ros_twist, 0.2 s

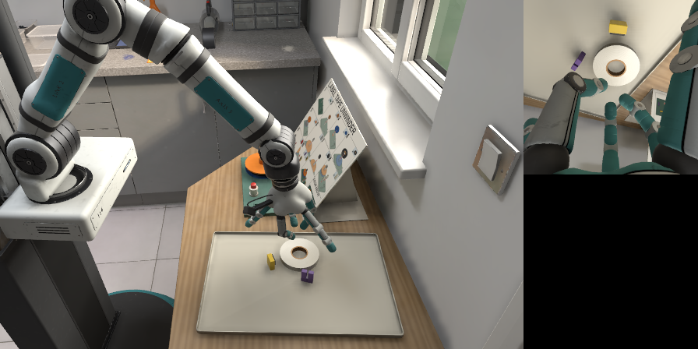R 614 7 123, 18 4 -98, 44 89 12, 25, tips 0 -21 146, 112 -36 130, 12 17 146, -12 17 146, -112 -36 129. Base. Camera 590 -693 820, -6 79 -60, 100 6 -2

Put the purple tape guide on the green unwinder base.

twist: {linear: {x: 0.093, y: -0.187, z: -0.069}, angular: {x: -0.15, y: 0.55, z: 0.70}}
gripper: {position: 0.025}
thumb: {thumb_x: 0.000, thumb_y: 0.000, thumb_z: 0.000}
index: {index_x: 0.000, index_y: 0.000, index_z: 0.000}
middle: {middle_x: 0.000, middle_y: 0.000, middle_z: 0.000}
ring: {ring_x: 0.000, ring_y: 0.000, ring_z: 0.000}
little: {little_x: 0.000, little_y: 0.000, little_z: 0.000}
cmd_vel: {linear: {x: 0.000, y: 0.000}, angular: {z: 0.00}}
